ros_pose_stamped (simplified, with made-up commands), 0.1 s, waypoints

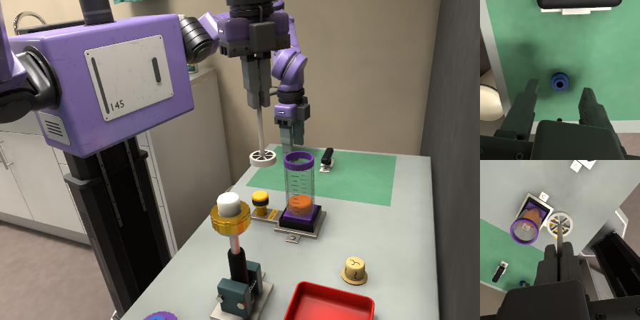R 481 -24 277, 0 -1 -100, -54 -84 1, 7. L 355 286 45, 1 0 -100, 2 -100 0, 49. Base. Camera 798 -452 436, -59 68 -44, 79 61 -11
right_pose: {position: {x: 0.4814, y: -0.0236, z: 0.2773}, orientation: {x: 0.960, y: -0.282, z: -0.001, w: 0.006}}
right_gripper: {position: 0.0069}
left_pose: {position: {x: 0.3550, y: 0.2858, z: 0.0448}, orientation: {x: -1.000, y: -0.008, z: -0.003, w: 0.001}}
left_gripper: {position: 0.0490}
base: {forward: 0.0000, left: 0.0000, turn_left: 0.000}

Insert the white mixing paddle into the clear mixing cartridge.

right_pose: {position: {x: 0.5084, y: 0.0451, z: 0.2848}, orientation: {x: 0.961, y: -0.277, z: 0.000, w: 0.000}}
right_gripper: {position: 0.0000}
left_pose: {position: {x: 0.3553, y: 0.2860, z: 0.0450}, orientation: {x: -1.000, y: -0.008, z: 0.000, w: 0.000}}
base: {forward: 0.0007, left: 0.0000, turn_left: -0.001}
